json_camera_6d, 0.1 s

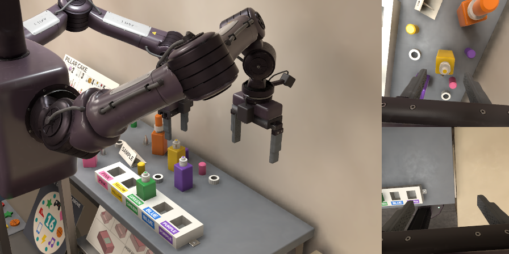R 145 45 1243, 0 89 46, 63 36 -69, 110. L -45 13 1679, 0 89 46, 63 -36 69, 64. Base. Camera 920, 0 -89 -46
{"right": {"position": [0.145, 0.045, 1.243], "rotation": [0.777, -0.290, 0.559, 0.630, 0.355, -0.691], "gripper": 0.110}, "left": {"position": [-0.045, 0.013, 1.679], "rotation": [-0.774, -0.292, 0.562, 0.633, -0.360, 0.685], "gripper": 0.064}, "base": [0.000, 0.000, 0.000]}

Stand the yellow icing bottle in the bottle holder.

{"right": {"position": [0.145, 0.045, 1.243], "rotation": [0.777, -0.290, 0.559, 0.630, 0.355, -0.691], "gripper": 0.110}, "left": {"position": [-0.045, 0.018, 1.681], "rotation": [-0.774, -0.292, 0.561, 0.633, -0.360, 0.685], "gripper": 0.064}, "base": [0.000, 0.000, 0.000]}
